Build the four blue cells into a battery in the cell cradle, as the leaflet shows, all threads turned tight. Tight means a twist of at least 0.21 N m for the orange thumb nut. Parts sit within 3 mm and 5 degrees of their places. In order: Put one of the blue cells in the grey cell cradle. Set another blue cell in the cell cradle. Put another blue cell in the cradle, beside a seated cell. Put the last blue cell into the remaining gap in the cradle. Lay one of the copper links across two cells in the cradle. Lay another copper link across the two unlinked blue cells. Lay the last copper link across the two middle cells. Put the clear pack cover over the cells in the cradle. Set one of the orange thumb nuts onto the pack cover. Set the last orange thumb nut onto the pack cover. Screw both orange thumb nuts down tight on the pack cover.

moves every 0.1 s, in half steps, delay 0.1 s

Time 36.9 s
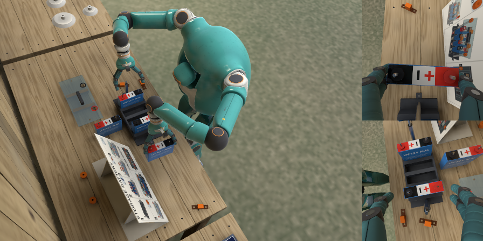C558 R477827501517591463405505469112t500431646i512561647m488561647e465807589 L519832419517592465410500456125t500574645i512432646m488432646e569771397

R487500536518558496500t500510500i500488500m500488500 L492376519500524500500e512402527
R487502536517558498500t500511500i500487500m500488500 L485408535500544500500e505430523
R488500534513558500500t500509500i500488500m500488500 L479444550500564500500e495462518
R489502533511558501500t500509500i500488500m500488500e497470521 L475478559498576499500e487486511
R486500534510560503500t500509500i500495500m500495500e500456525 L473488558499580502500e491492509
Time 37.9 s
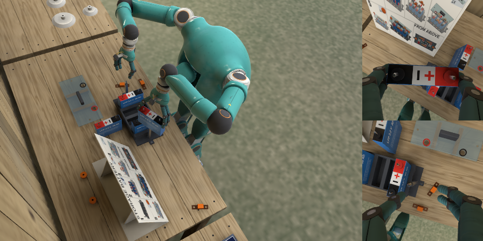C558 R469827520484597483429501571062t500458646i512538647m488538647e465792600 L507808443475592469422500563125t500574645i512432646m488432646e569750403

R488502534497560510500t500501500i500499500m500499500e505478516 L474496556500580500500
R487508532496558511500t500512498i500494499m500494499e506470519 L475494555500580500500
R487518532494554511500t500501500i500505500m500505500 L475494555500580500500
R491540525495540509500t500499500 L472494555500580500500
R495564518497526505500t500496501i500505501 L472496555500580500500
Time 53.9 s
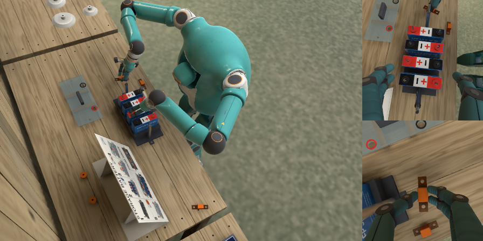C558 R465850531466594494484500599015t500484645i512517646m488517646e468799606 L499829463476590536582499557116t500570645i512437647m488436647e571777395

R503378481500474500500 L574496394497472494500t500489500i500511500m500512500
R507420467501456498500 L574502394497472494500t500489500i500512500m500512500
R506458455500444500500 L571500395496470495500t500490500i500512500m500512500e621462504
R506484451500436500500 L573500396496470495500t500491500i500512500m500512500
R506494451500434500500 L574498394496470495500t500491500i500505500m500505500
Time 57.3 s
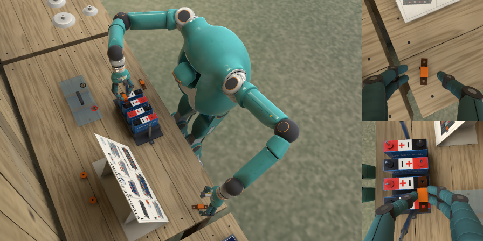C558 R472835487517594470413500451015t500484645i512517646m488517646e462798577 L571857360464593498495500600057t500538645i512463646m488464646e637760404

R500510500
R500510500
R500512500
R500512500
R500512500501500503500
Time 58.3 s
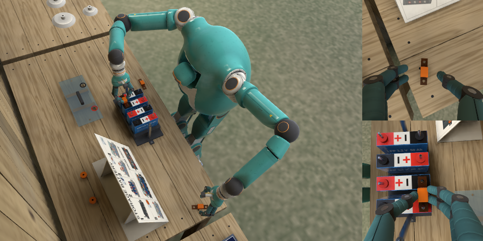C558 R472841487516594470413499451015t500484645i512517646m488517646e463801577 L571857360464593498495500600057t500538645i512463646m488464646e637760404

hold
Rt500511496i500491497m500491497 L501510503t500495500i500505500m500505500
R499500502t500503499i500497499m500497499 L500522504499498502500t500488500i500512500m500512500
Rt500499500i500501500m500501500 L499538506
R500498500t500498500i500502500m500502500 L498548504t500488500i500512500m500511500
Rt500497500i500503500m500503500 L499542502t500488500i500512500m500511500
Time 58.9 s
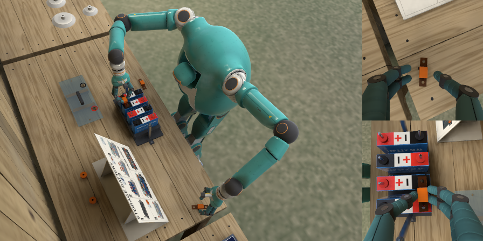C558 R472840487516594470413499451017t500483645i512518646m488518646e463801577 L571861361463593498495500600040t500529645i512471646m488472646e636761403

R500496500t500495500i500504500m500504500 L500530500t500490500i500511500m500511500
Rt500494500i500504500m500504500 L500516500t500496499i500503499m500503499
Ri500504500m500504500 Lt500490497i500507498m500508498
Lt500485494i500511496m500511497
Lt500485494i500512496m500513496
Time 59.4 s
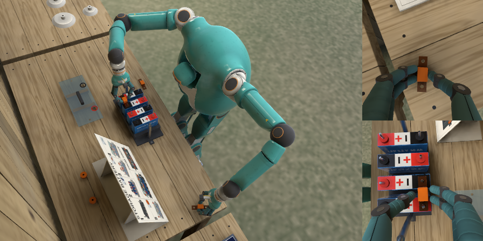C558 R472840487516594470413499451029t500476645i512522646m488522646e463801577 L570868361463593497495501600019t500518645i512482646m488482645e634764401

Lt500486494i500512496m500513496
Li500512496m500513496
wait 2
R500488500t500490500i500509500m500509500 L501492503
R502472501t500486500i500513500m500513500 L501476503
R504446509 L500446500502498501500t500488496i500510497m500510497
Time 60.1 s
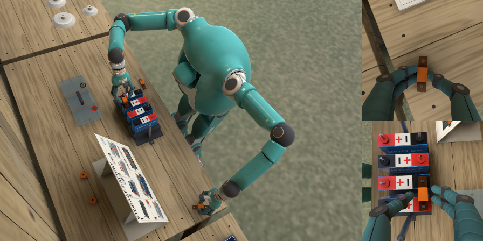C558 R472838487516594470413500451039t500471645i512528646m488527646e463801577 L570867361463593498495501600016t500516644i512483646m488483646e634764401

R508428523t500494500i500507500m500507500 L500422500t500491497i500508498m500508498
R522428555 L499396502
R536440588 L497382505500502500500t500489495i500509497m500510497
R544464611 L488378518500506500500t500487494i500511496m500511496e532476533
R545488618 L473386533500510500500t500485493i500512495m500513495
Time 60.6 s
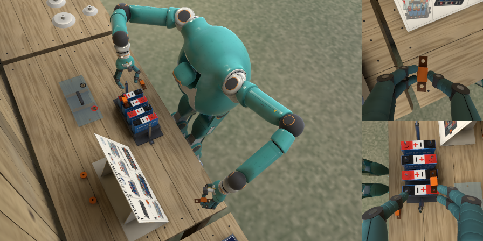C558 R478822501516594469413499451057t500462645i512537646m488537646e462792586 L570842362463593498495500600016t500516645i512483646m488483646e641756408

R547506619 L451414556500518500500
R544516615501502498500 L434442576500526500500t500486494i500512496
R537534595 L423474590502530501500
R528548570 L418492596502532501500
R519560549 L415500597500532500500
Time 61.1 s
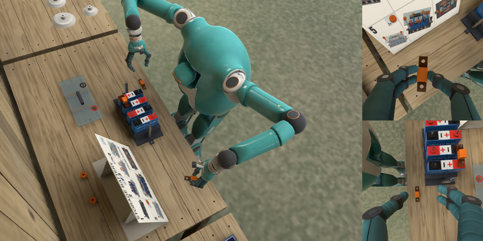C558 R489826529516594469412499452057t500462645i512537646m488537646e473788618 L554825381463593506515500599016t500516645i512483646m488483646e642754410

R511570534e533504543 L415502597500532500500t500488495i500510496m500511496
R507574520e522514523 L418500596502532501500t500491497i500508498m500509497
R503576511 L418500596502532501500
R501576503 L418500596500532500500i500508497
R500574500 L415502597500532500500t500490496e401536460
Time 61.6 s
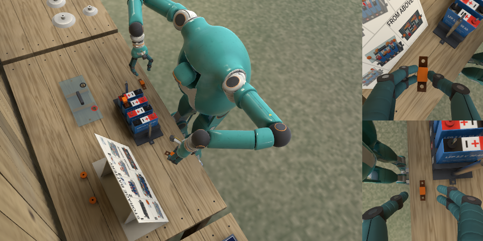C558 R492845536516594470412500452057t500462645i512537646m488537646e481791628 L532825407467593516544500590016t500517645i512483646m488483646e628761399

R500556500 L416500595500532500500
R499536502 L418498596502532501500
R500516500 L420500597502530501500
R500506500 L418500596500530500500
L415500597500532500500e369520511
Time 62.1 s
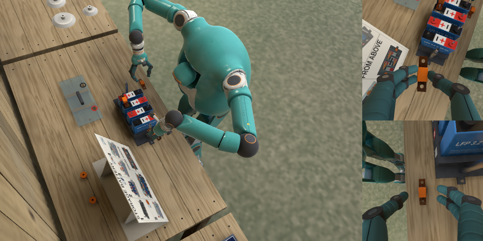C558 R492856536516594470412500452057t500462645i512537646m488537646e482798628 L510825433473593526568500573016t500517645i512483646m488484646e599771391

L418502596500532500500
L426506590499528502500
L435514578501524503500
L450528559502520501500
L465540540500514500500t500489496
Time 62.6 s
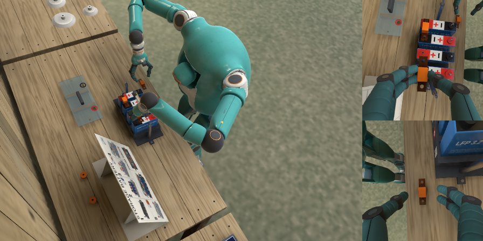C558 R492856536516594470412500452057t500462645i512537646m488537646e482798628 L490827457480593532585500553016t500517645i512483646m488484646e567777397

L481540522t500490496i500507498
L493530508
L502516501
hold
hold
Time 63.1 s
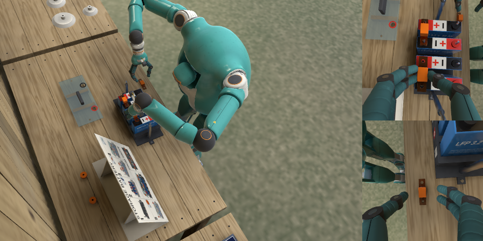C558 R492856536516594470412500452057t500462645i512537646m488537646e482798628 L487835461482593532587500549016t500517645i512483646m488483646e559782400

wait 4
L500502500499502502500
L500506500498502504500
L500510500498500504500
L500512500
L500512500
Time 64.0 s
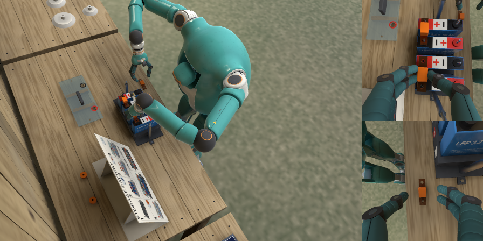C558 R492856536516594470412500452057t500462645i512537646m488537646e482798628 L487836461480593532587502549016t500517645i512483646m488483646e560782400

L500512500
L500512500
L500512500
L500512500
L500512500
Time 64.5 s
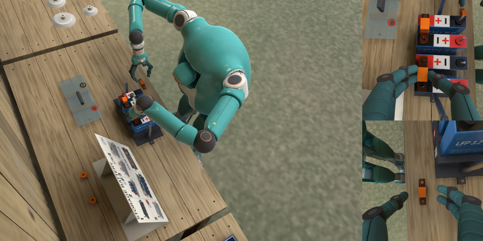C558 R492856536516594470412500452057t500462645i512537646m488537646e482798628 L487839461480593532587502549016t500517645i512483646m488483646e560784400

hold
L500502500
hold
Li500508497m500510496
Rt500502500i500498500m500498500 Lm500509496
R500508500t500511500i500489500m500489500 Lt500496499i500503499m500504499
R500520500502500501500t500512500i500488500m500488500 L500500500t500501500i500499500m500499500
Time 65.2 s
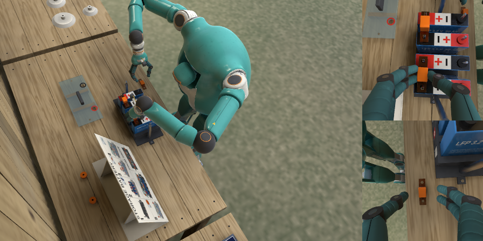C558 R492856536516594470412500452056t500463645i512536646m488536646e482798628 L487841461480593532587502549016t500517645i512483646m488484646e560785400

R501534498t500512500i500488500m500488500 L500498500t500502500i500498500m500498500
R501546498t500511500i500488500m500488500 L500498500t500503500i500497500m500497500
R502544501t500511500i500488500m500489500 L500496500t500504500i500496500m500496500
R502532501t500503499i500497499m500497499 Lt500506500i500495500m500495500
R500518500500500500500t500501500i500498500m500499500
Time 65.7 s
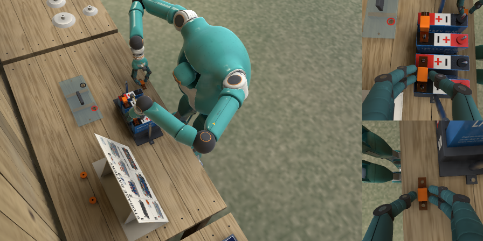C558 R492866536516594470412500452020t500481645i512518647m488518647e482804628 L487840461480593532587502549024t500521645i512479646m488480646e560785400

Rt500502500i500498500m500498500
Rt500509497i500492498m500493498
Rt500515494i500488496m500488496
hold
Rt500513495
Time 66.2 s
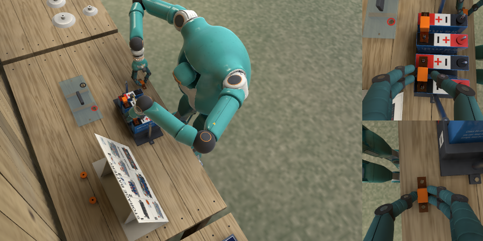C558 R492867536516594470412500452016t500483644i512516646m488517646e483806628 L487840461480593532587502549031t500525645i512476646m488476646e560784400

Rt500510497i500491497m500492498
hold
L500498500
R500490500 L500490500e500486500
R500478500 L500480500
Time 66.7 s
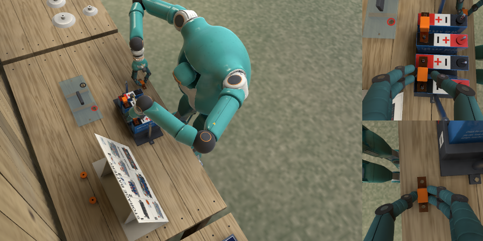C558 R492867536516594470412500452016t500483645i512516646m488517646e483806628 L487840461480593532587502549031t500525645i512476646m488476646e560784400

R500456500 L506460494497498501500
R501432498 L514442487496494500500
R503410486 L532436467492486498500
R505396471t500511496m500491497 L555444446486478497500
R509402441t500513495i500489496m500490496 L570460426481470497500
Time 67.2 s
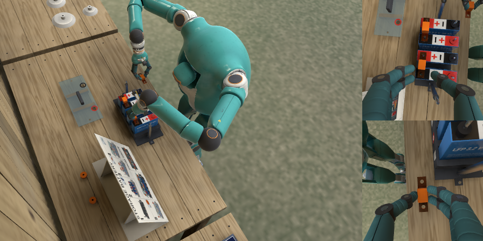C558 R492850534516594470412500452016t500483645i512516646m488517646e480798627 L492827456479594525583504555031t500525645i512476646m488476646e564776399

R513420414t500514494i500488496m500488496 L579474418480466498500
R515448392t500515493i500487495m500488495e436514367 L581484414479464500500
R517468382e446514357 L582486413478462502500
R517482382498498499500t500515494e461512358 L584486413479462505500
R518492384e475510366 L585488414479464505500
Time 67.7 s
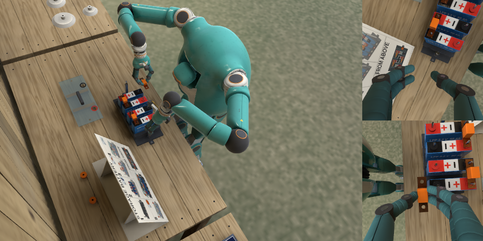C558 R496834508516594471412500452015t500484644i512516646m488516646e466799598 L513821433474596499561518577031t500525645i512476646m488476646e588766393

R514492398500500500500t500513495i500488496m500489496e489504387 L579484418480466507500
R511494417t500510496i500491497m500491497 L573484424482468508500
R506502444t500512495i500490496m500490496 L562490436485474508500
R505508466 L548494449487480507500
R501506485t500510496i500492497m500492497 L533494465491486504500
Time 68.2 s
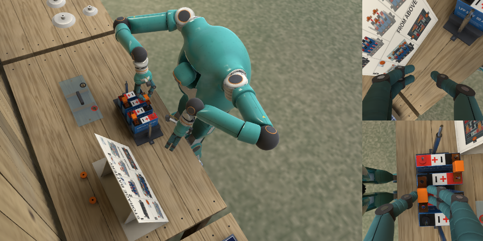C558 R499833486517594471413501452016t500483645i512516646m488516646e463800570 L532817412470592475536535587031t500525645i512476646m488476646e616761395

L520496479494490503500
L510498490
hold
hold
hold
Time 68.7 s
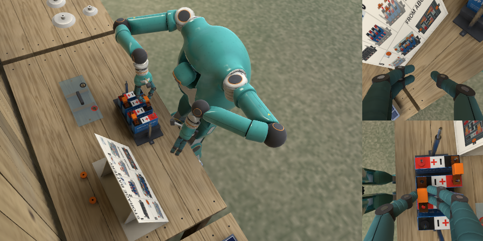C558 R499834485517594471413500452016t500483645i512516646m488516646e463801569 L536817408470591470530539587031t500525645i512476646m488476646e623760398

hold
R500500500
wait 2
R500502500
R500506500499500502500
R498510499498500504500
R497510501500500504500
R499510502
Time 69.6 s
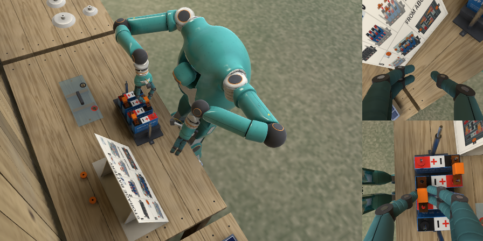C558 R499835485515594470412499452016t500483645i512516646m488516646e463801569 L536817408470591470530539587031t500525645i512476646m488476646e623760398

R500510500
R501512498
R500512500
R500512500
R500512500
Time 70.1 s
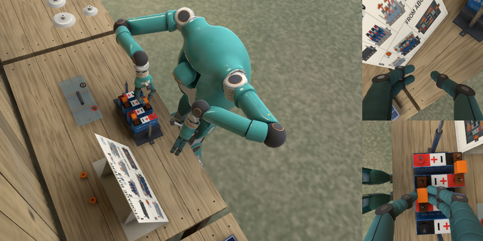C558 R499838485514594470413498452016t500483645i512516646m488516646e463803569 L536817408470591470530539587031t500525645i512476646m488476646e623760398

R500512500
R500510500
hold
Rt500511496i500490497m500491497
Rt500513495i500489496m500489496
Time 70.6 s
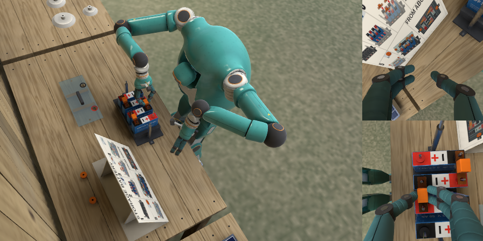C558 R499841485514594470413498452016t500483645i512516646m488516646e464804570 L536817408470591470530539587031t500525645i512476646m488476646e623760398

Rt500515494i500488496m500488496
Rt500510496i500492497m500492497
Rt500502499i500498499m500498499
R500500500t500499500i500501500m500501500
Rt500497500i500502500m500502500
R500494500t500496500i500503500m500504500
R500484500t500494500i500506500m500506500
R495470502t500486500i500514500m500514500
R476452507t500486500i500514500m500514500
R452442513498500499500i500511500
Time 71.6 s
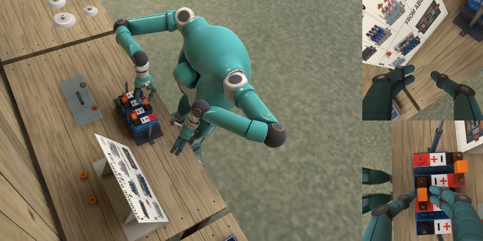C558 R498837485514594470413498452031t500475645i512523646m488524646e463802569 L536817408470591470530539587031t500525645i512476646m488476646e623760398

R418454521t500495500
R389472528499498497500
R375486532497498496500
R373496533
R374500534498500499500
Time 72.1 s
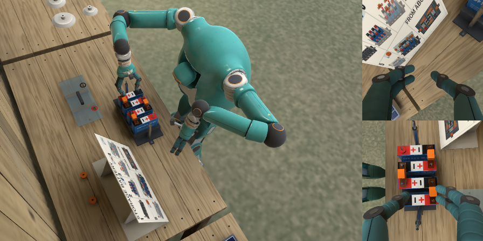C558 R475827491517594469413499451052t500465645i512534646m488534646e462796580 L536817408470591470530539587031t500525645i512476646m488476646e623760398

R374500534498498499500
R374500534498498499500
R378504531
R383512530497500501500
R397524526497500501500
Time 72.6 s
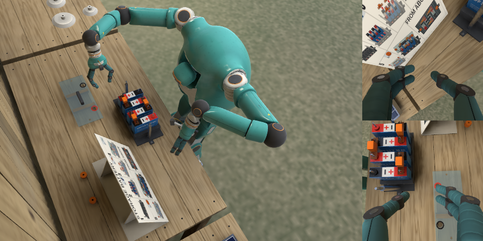C558 R442827500519593468413500450052t500465645i512534646m488534646e462794583 L536817408470591470530539587031t500525645i512476646m488476646e623760398

R418540521
R441550516500500500500
R464562508
R482564504
R493552501
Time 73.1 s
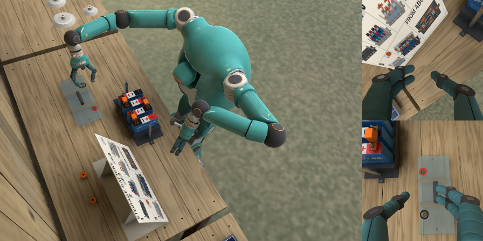C558 R422838505520592466414501450052t500465645i512534646m488534646e462796578 L536817408470591470530539587031t500525645i512476646m488476646e623760398

R497532501
hold
hold
hold
R500500500
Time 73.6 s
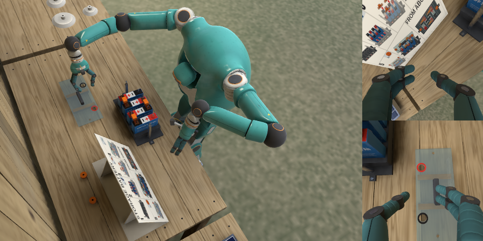C558 R421846505520592466414500450052t500465645i512534646m488534646e462799577 L536817408470591470530539587031t500525645i512476646m488476646e623760398

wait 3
B502500500
B512501500
B524501500
B531500500
B525500500
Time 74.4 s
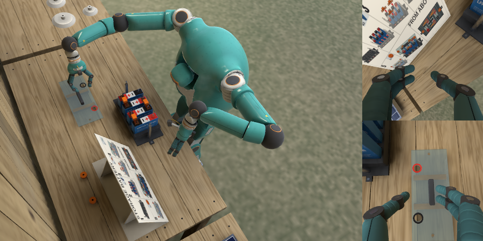C558 R416845502519592466414500450052t500465645i512534646m488534646e458799575 L531816405470590470530539587031t500525645i512476646m488476646e619760395

hold
hold
hold
hold
hold
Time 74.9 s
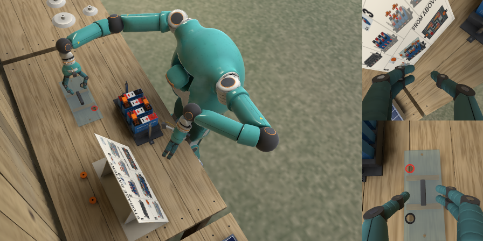C558 R413845500519592466414500450052t500465645i512534646m488534646e453799572 L528816403470590470530539587031t500525645i512476646m488476646e614760392

hold
hold
L504498502
hold
hold
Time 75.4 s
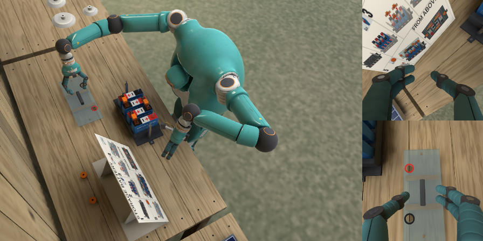C558 R412846500520592466414500450052t500465645i512534646m488534646e453799572 L527816402470591470530539587031t500525645i512476646m488476646e614760392

R500508500t500504500i500495500m500495500
R503518499
R504536500500502500500t500504500
R504550500t500504500i500495500m500496500
R504554502500502500500t500504500m500496500
